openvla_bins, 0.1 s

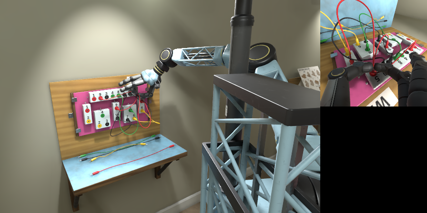R -132 -64 1218, -66 69 30, -70 -41 -58, 0, tips 0 -13 157, 30 104 172, 0 11 159, -30 104 172. Base. Camera 1342, -1 -96 -29

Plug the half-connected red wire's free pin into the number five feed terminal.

127 127 128 128 128 128 0 128 128 128 128 128 128 128 128 128 128 128 128 128 128 128
